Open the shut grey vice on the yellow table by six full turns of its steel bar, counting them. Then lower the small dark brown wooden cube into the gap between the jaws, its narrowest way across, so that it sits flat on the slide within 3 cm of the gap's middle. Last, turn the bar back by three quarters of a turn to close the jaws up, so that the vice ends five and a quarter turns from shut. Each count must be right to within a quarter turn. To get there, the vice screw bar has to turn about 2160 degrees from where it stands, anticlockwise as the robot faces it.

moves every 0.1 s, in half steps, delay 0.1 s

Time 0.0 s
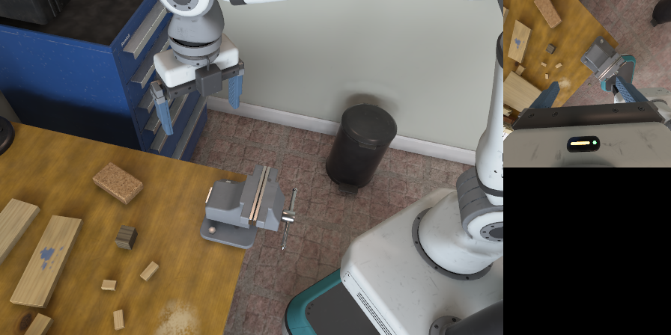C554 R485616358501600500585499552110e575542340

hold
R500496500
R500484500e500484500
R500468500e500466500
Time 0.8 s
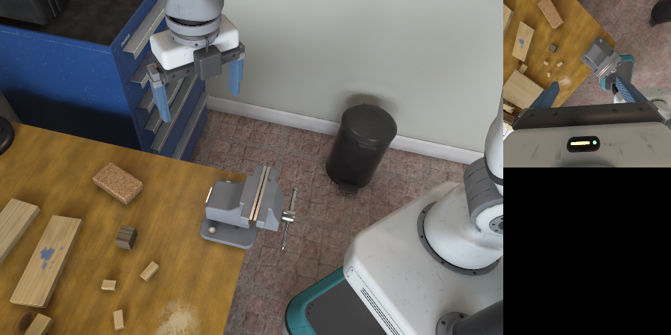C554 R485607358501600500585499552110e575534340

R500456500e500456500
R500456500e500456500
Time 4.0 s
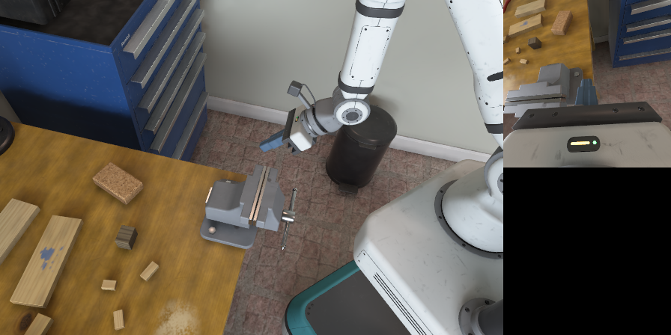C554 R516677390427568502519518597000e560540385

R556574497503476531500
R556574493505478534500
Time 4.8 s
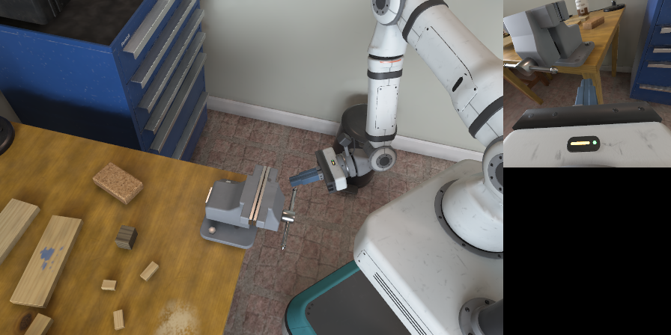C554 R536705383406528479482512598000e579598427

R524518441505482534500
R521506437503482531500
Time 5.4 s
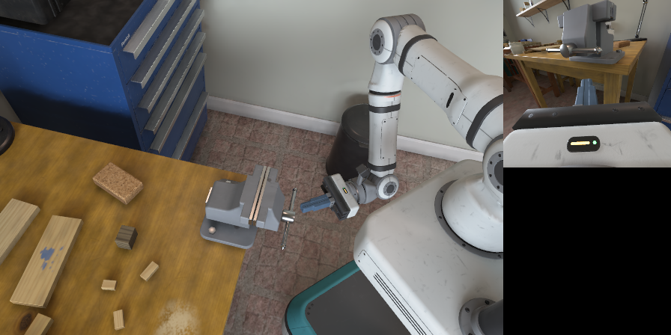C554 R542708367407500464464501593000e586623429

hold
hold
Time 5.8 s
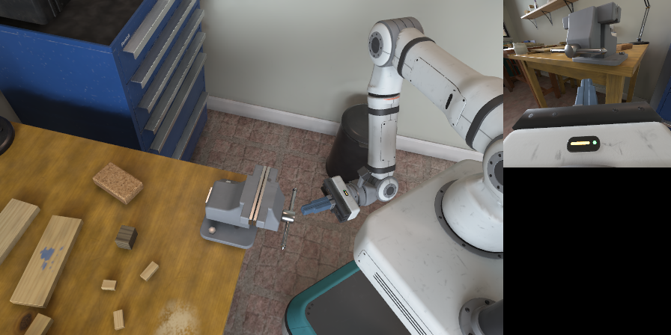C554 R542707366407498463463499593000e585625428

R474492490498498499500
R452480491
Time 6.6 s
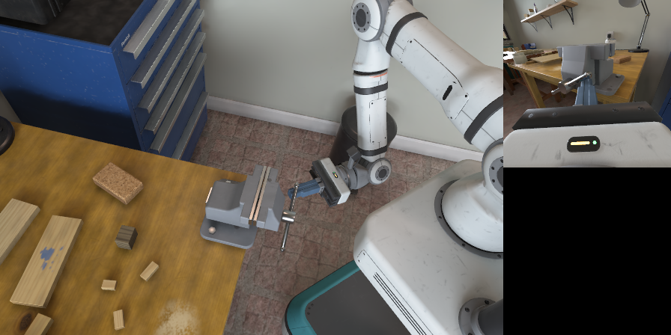C554 R532687366407499463463500593000e570605424

R484440411
R481480395
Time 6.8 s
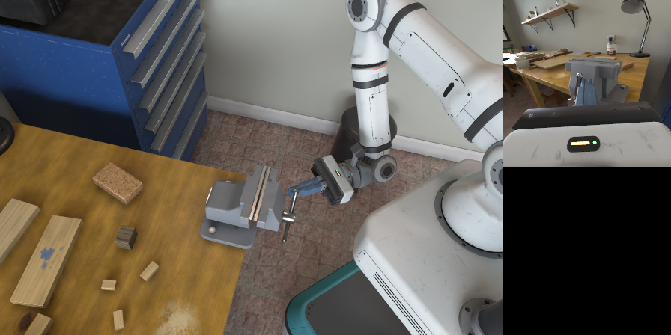C554 R531681362407499463463500593000e565598421

R480516392
R484554405
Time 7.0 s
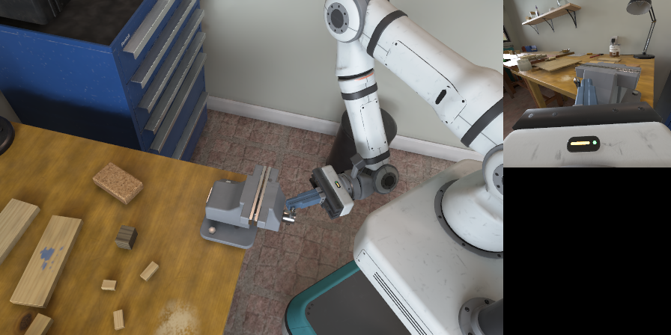C554 R528678350407499463463500593000e554599414

R489582426
R496602464
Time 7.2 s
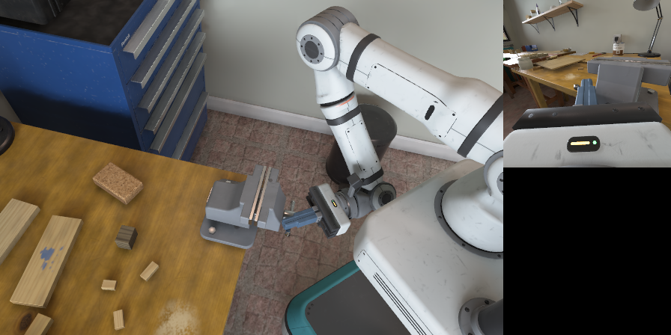C554 R526684341407499464464500593000e542608404

R504610501
R513602545
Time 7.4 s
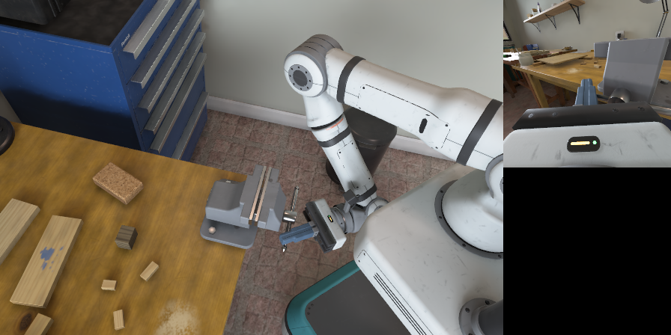C554 R526694339407498463463500593000e537619398

R517582575
R522546596
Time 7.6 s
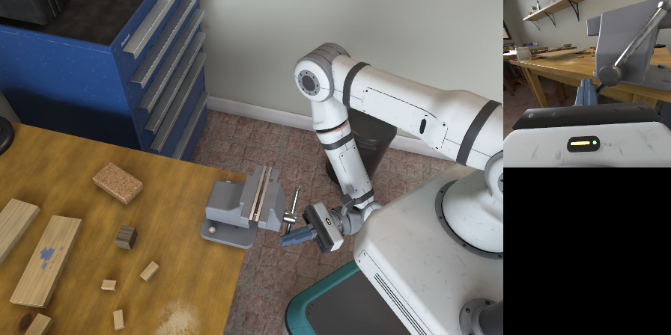C554 R528703344407498463463500593000e543627403

R525512605
R523472605
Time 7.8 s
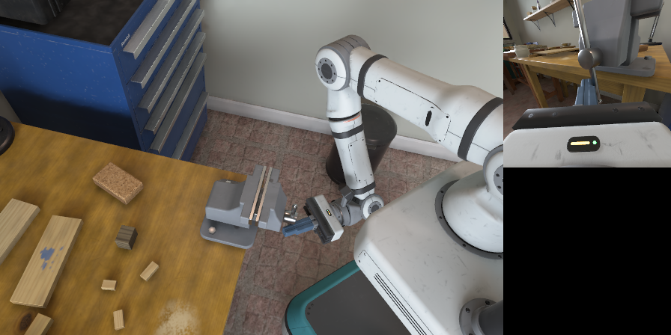C554 R530706352408497462462500592000e555628413

R520438590
R512408555
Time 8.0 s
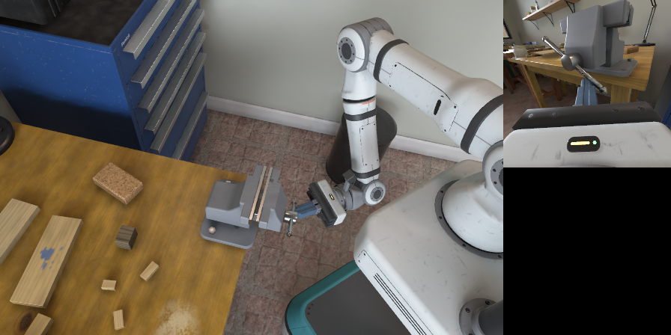C554 R533702362408498462462500592000e566622421

R505394517
R498396478
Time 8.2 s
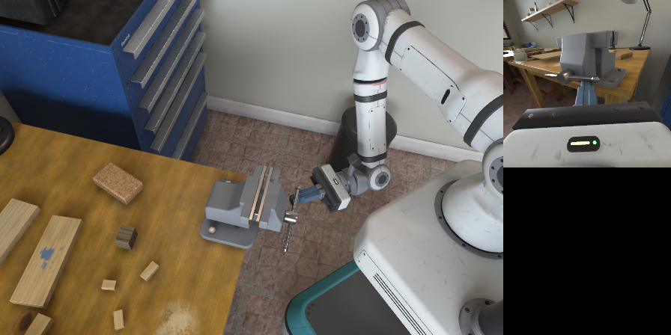C554 R533693366407499462462500593000e572612425

R491410443
R484442411
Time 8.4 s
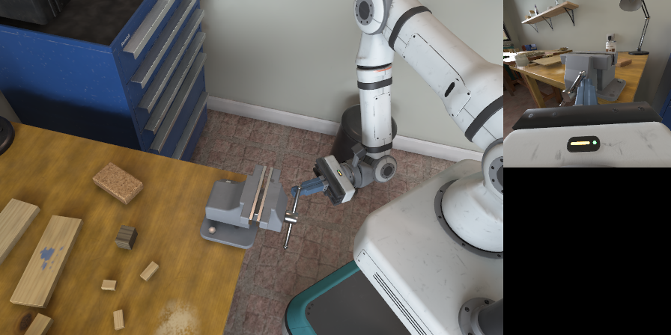C554 R533683364407499463463500593000e571601424

R479474396
R479514394
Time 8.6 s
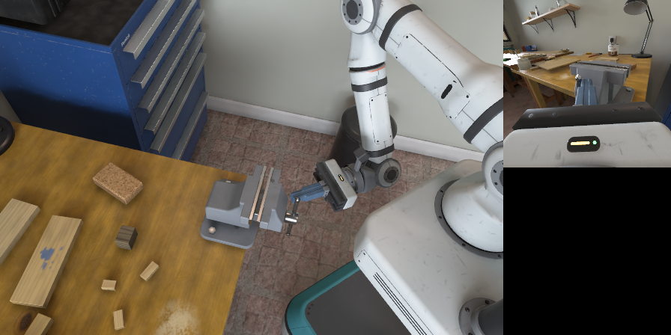C554 R530678355407499463463500593000e562598420

R483548402
R489582426
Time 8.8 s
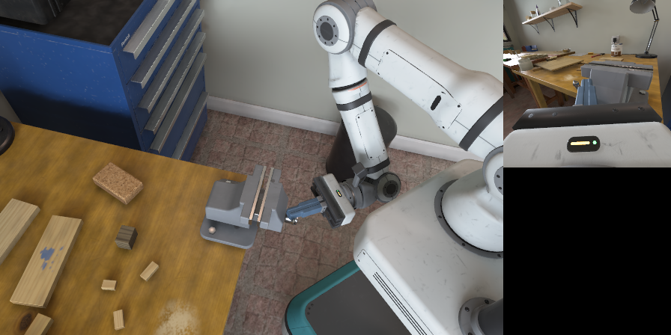C554 R528680345407499464464500593000e549603411

R496602458
R506610502
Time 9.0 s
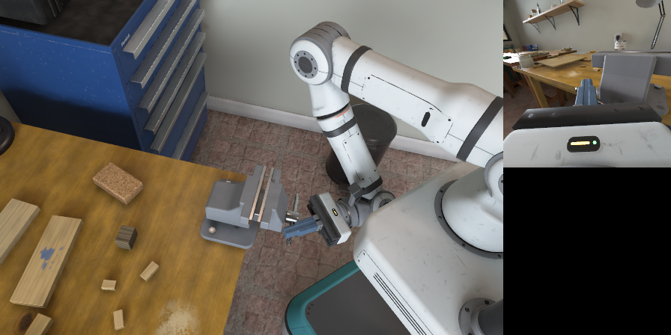C554 R527689339407498463463500593000e539614402

R511604538
R517582575
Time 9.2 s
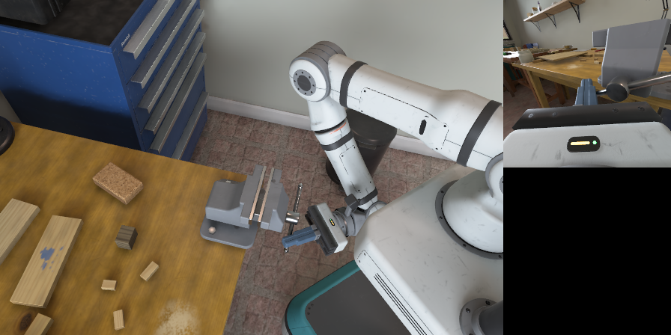C554 R528699340407498463463500593000e540624401

R522552596
R525512605
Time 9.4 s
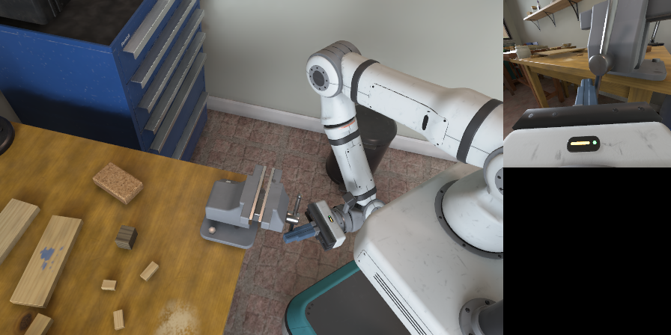C554 R531706348407497462462500593000e550629409

R523476606
R519438588
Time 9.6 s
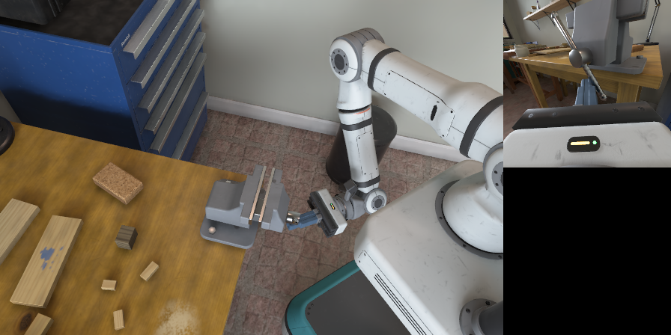C554 R533705357408498462462500592000e563627418

R514410561
R505396517
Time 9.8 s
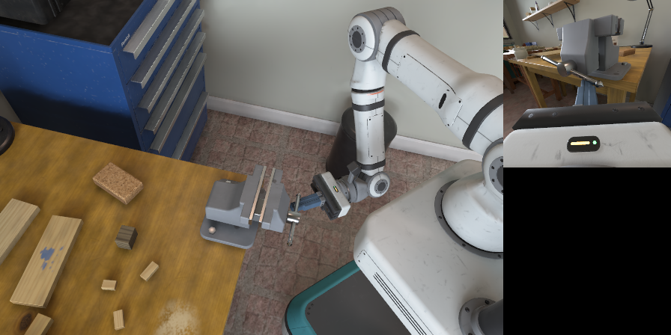C554 R535698365408498462462500592000e572618424

R498394482
R489412443
